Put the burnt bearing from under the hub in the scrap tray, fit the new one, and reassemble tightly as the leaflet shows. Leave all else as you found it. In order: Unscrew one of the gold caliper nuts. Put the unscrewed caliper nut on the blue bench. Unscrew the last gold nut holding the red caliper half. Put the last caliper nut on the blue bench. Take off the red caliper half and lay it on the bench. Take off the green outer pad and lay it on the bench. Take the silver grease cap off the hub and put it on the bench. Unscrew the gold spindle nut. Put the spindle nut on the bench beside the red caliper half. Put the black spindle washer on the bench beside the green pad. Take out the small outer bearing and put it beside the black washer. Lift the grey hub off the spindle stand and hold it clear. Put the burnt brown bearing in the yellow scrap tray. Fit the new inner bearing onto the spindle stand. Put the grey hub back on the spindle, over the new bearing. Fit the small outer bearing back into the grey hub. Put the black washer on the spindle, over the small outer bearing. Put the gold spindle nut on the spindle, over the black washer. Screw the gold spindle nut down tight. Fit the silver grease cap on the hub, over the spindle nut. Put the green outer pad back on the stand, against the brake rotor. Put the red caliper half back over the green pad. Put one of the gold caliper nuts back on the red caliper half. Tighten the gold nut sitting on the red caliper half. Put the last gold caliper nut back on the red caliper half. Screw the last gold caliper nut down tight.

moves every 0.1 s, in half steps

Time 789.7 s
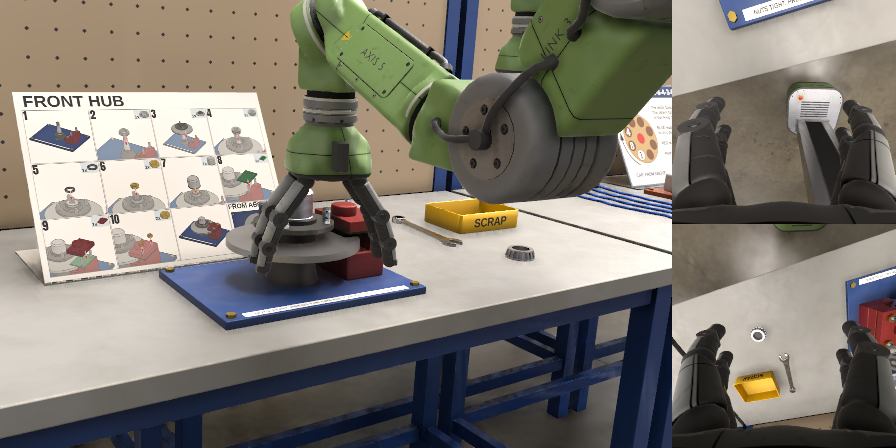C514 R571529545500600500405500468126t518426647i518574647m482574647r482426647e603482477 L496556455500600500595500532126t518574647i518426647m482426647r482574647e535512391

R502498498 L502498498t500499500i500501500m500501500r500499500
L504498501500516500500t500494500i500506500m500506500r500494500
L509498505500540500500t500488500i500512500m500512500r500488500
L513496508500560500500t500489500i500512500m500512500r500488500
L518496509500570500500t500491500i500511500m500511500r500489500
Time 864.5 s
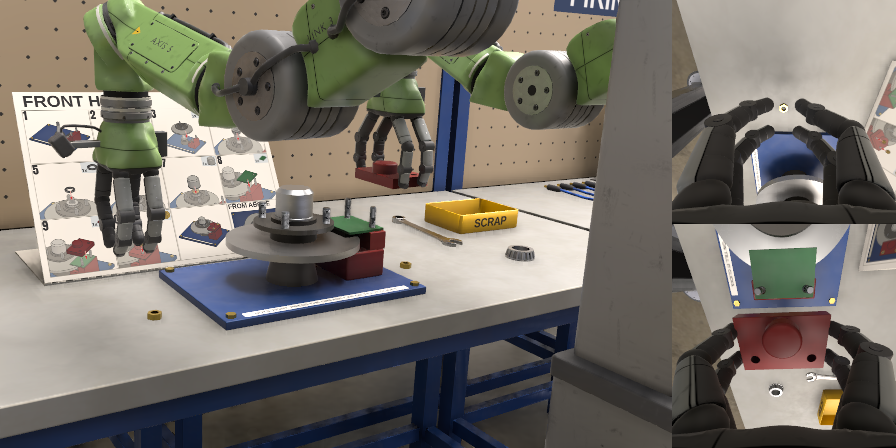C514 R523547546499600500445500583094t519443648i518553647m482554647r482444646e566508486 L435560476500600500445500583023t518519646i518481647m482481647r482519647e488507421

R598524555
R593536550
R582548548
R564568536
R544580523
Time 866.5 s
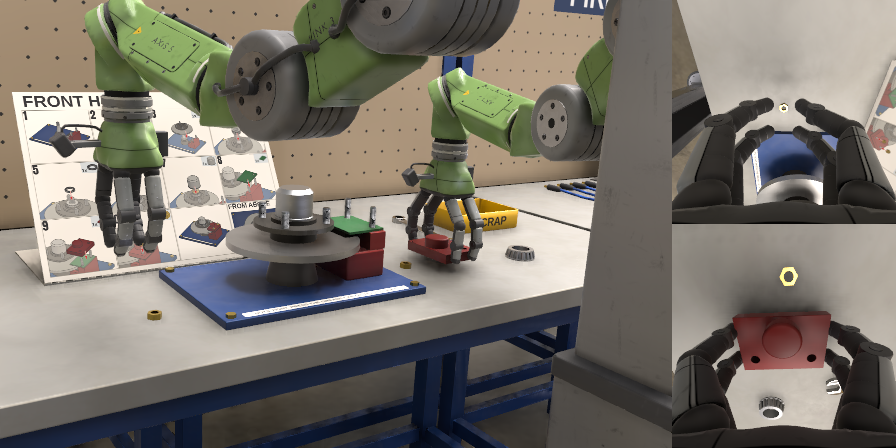C514 R546580559500600499446501584094t519443648i518553647m482554647r482444646e576518488 L435560476500600500445500583023t518519646i518481647m482481647r482519647e489507421

R500526500502500500500
R502514498
R501504496
hold
hold
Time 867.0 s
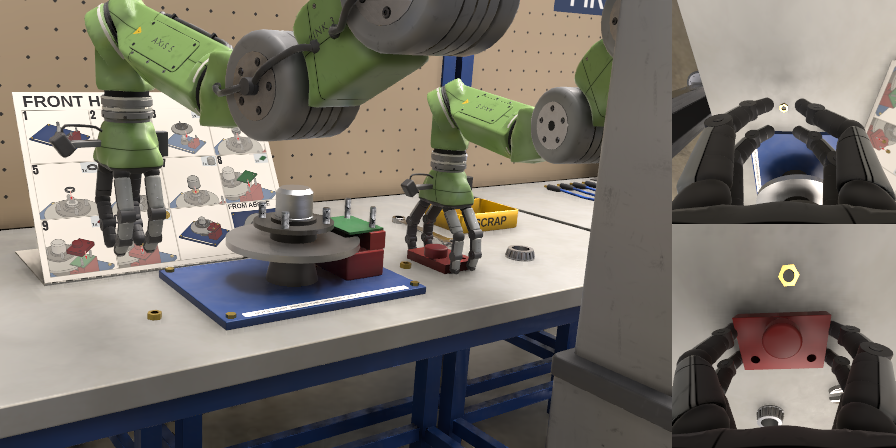C514 R546584559500600500446500584094t519443648i518553647m482554647r482444646e576519488 L435560476500600500445500583023t518519646i518481647m482481647r482519647e489507421

hold
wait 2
R500500498t500511501i500481500m500482500r500521501 L502484498t500506500i500495500m500494500r500506500
Rt500501500i500500501m500500501r500500501 L506468501t500511500i500489500m500489500r500512500
Rt500499500i500501500m500501500r500499500 L520458513t500516500i500484500m500484500r500516500
Rt500499500i500502500m500502500r500499500 L539456528t500517500i500482500m500482500r500518500
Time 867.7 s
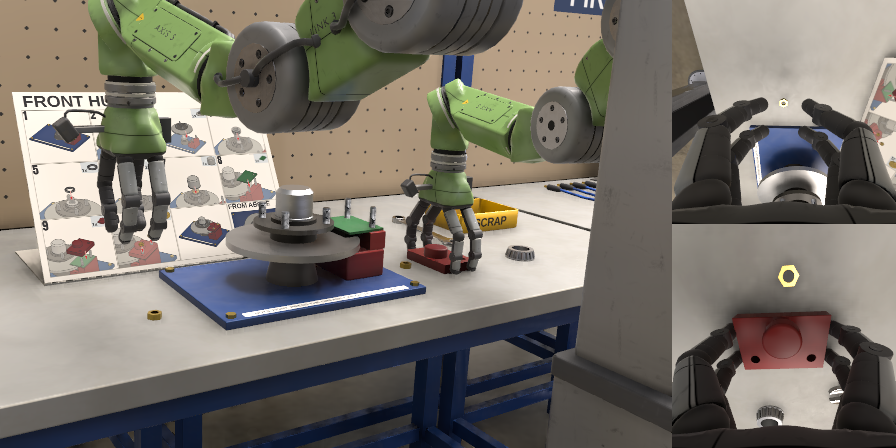C514 R546584559500600500446500584097t519442648i518555647m482556647r482442647e576519488 L437554478500600500445500583043t518530647i518472647m482472647r482529647e489504422

Rt500498500i500501500m500501500r500499500 L560462547t500518500i500481500m500481500r500519500
Rt500498500i500502500m500502500r500498500 L577470563t500518500i500481500m500481500r500519500
Rt500493500i500509500m500508500r500492500 L584474568t500518500i500481500m500481500r500519500
Rt500494499m500508500r500493500 L586474569t500514500i500484500m500484500r500515500
Rr500495500 L586474569m500490499r500510499
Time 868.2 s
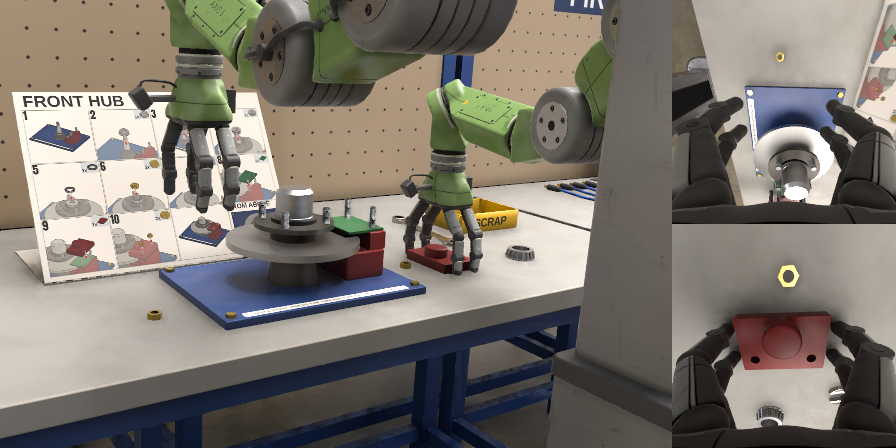C514 R546584559500600500446500584111t519435647i518563647m482563647r482435647e576519488 L456546494499600500445500583098t518557647i518444647m482444647r482556647e493499428

R502496498m500503499r500499500 L586476568
R502482498 L586474568
R502462498 L586474568t500501500
R504436501 L586474568
R509418505 L586474568
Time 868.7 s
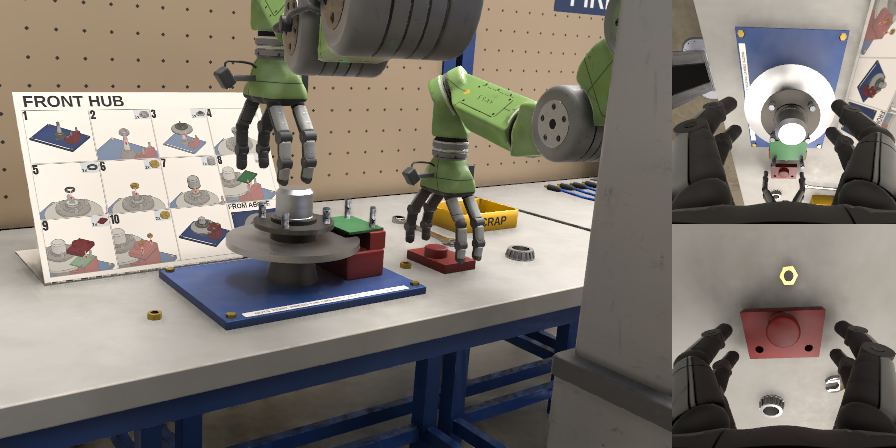C514 R546576560500600501446500584115t519434647i518565647m482565646r482434647e576518488 L479540513500600499445500583106t518561647i518439647m482439646r482561646e498492440

R513416508 L584476568
R515428508 L579482565
R513448506 L569500554
R509468503 L553522542
R504484499 L532544523
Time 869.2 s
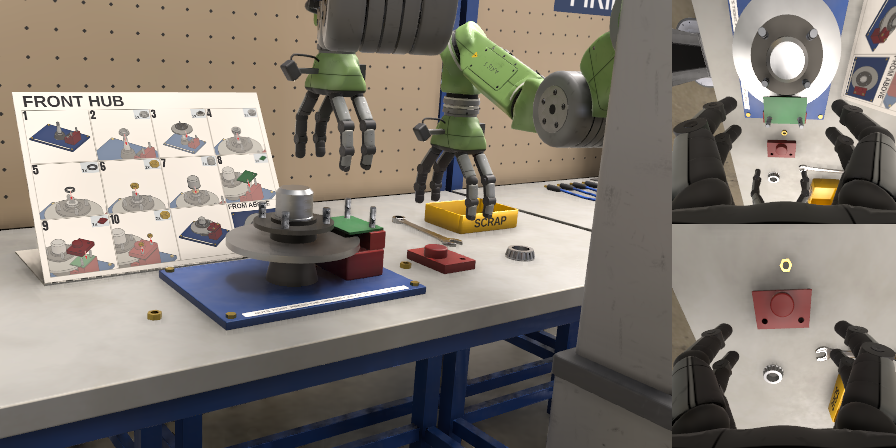C514 R549560562500600501446499584115t519434647i518565647m482565646r482434647e576514490 L498539529500600499445501583107t518561647i518439647m482439646r482561646e504486453

L513554508
L502546500
L497530496
L499512496
L499504496
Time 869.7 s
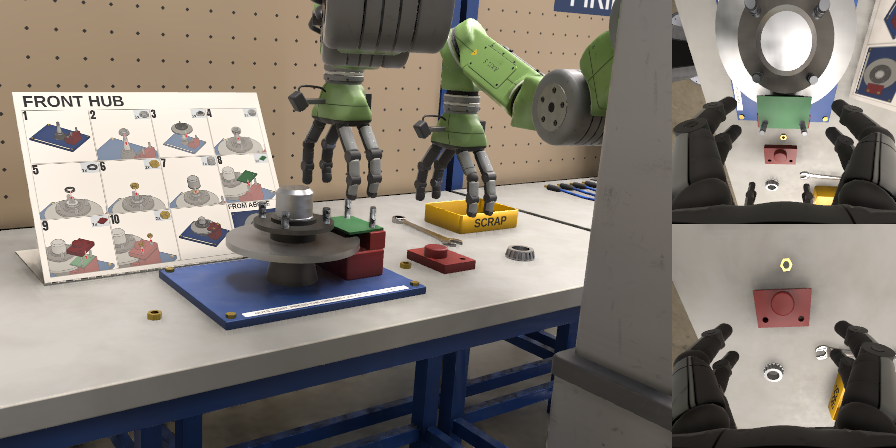C514 R549560562500600500446500584115t519434647i518565647m482565646r482434647e576513491 L500549531500600499445500583107t518561647i518439647m482439646r482561646e505491454

hold
hold
R500498498
hold
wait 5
R497496496 L497498496
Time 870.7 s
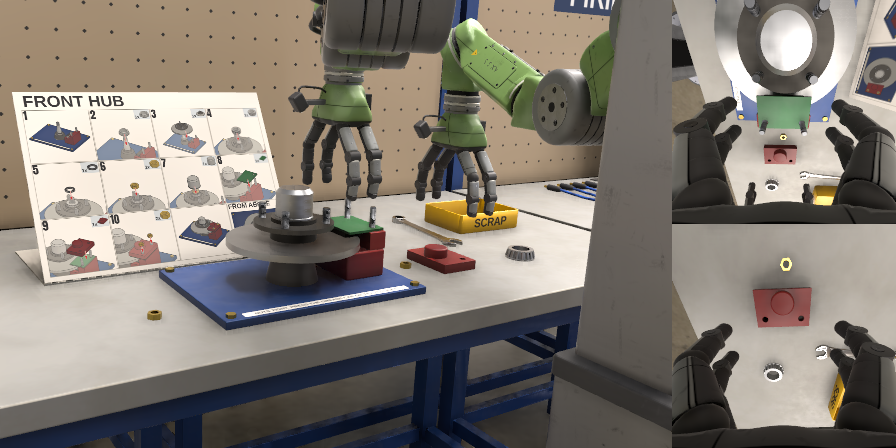C514 R550560562500600500446500584115t519434647i518565647m482565646r482434647e576513491 L500549531500600500445500583107t518561647i518439647m482439646r482561646e505491454

L497498494
R499498496
hold
hold
L502510498
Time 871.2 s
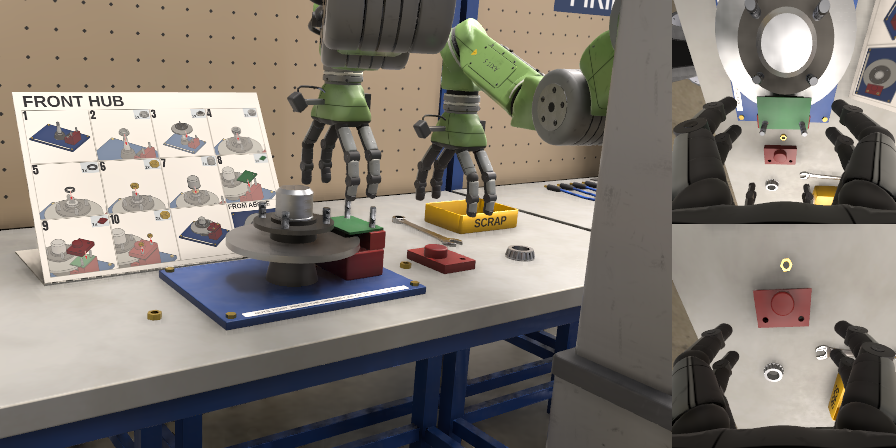C514 R549560562500600500446500584115t519434647i518565647m482565646r482434647e576513491 L500549531500600500445500583107t518561647i518439647m482439646r482561646e505491453

L502524498
L502540498
L502552498
L499552496
L499544496
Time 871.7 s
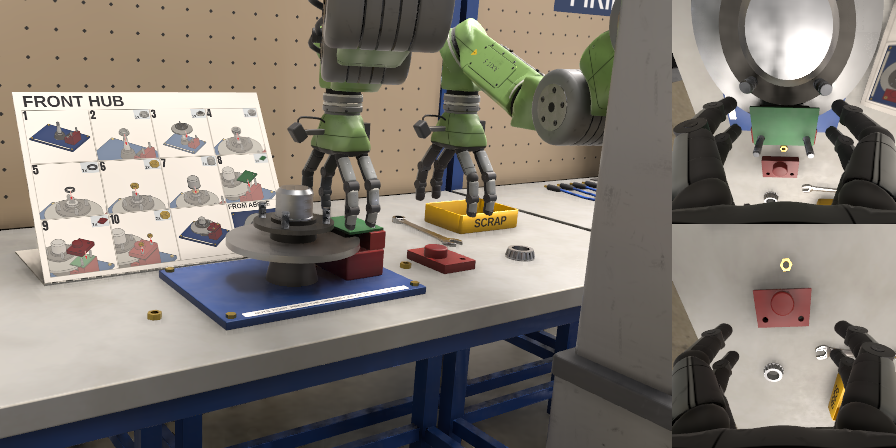C514 R549560562500600500446500584115t519434647i518565647m482565646r482434647e576513491 L500561531500600499445501583107t518561647i518439647m482439646r482561646e505495454

L499530496
L499518496
hold
L500502498
hold
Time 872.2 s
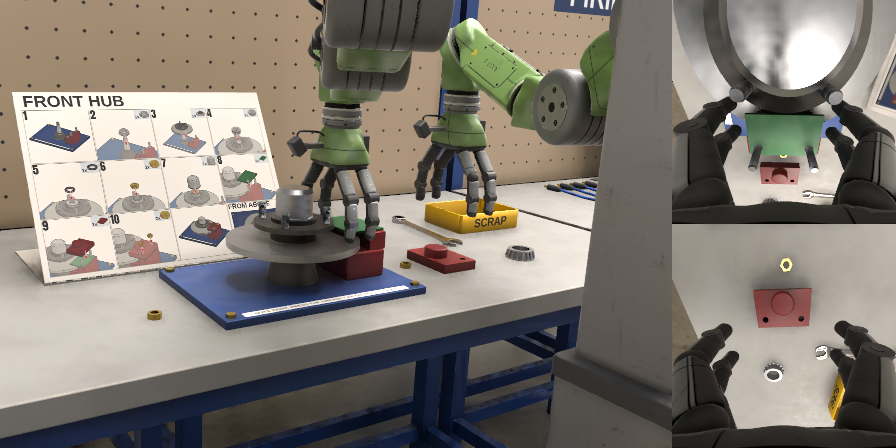C514 R549560562500600500446500584115t519434647i518565647m482565646r482434647e576513491 L500565531500600500445500583107t518561647i518439647m482439646r482561646e505497454

hold
L499498496t500497499i500501499m500504500r500496500
Lt500491499i500507499m500509500r500491500
Lt500488500i500511500m500513501r500487501
Li500512500m500512500r500487500
Lt500494500i500506500m500505500r500499500
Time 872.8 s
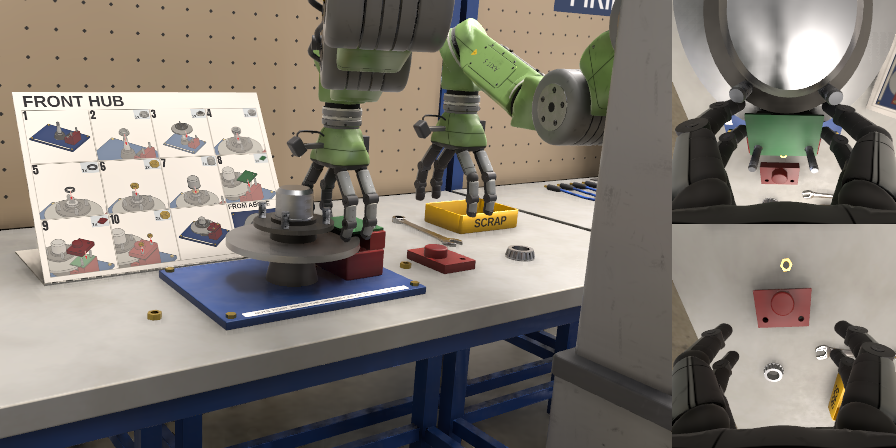C514 R549560562500600500446500584115t519434647i518565647m482565646r482434647e576513491 L500565531500600500445500583083t518549647i518450647m482448647r482553646e505497453

Lt500496500i500505500m500499500
Lt500503500i500502500m500502500r500497500
Lt500503501i500508500m500510501r500489501
Lt500496501i500517499m500520500r500479500
Lt500486500i500526497m500530498r500470498
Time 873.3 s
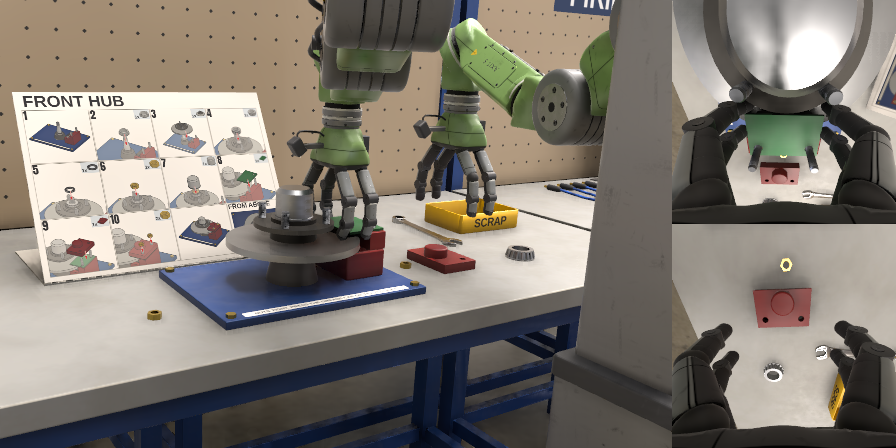C514 R549560562500600500446500584115t519434647i518565647m482565646r482434647e576513491 L500565531500600500445500583069t518547647i518463646m482449647r482552647e505497453

Lm500530497r500470497
hold
Lt500507500i500480502m500506500r500493500
Lt500508500i500474502m500507500r500491500
Li500474501m500508500r500490500
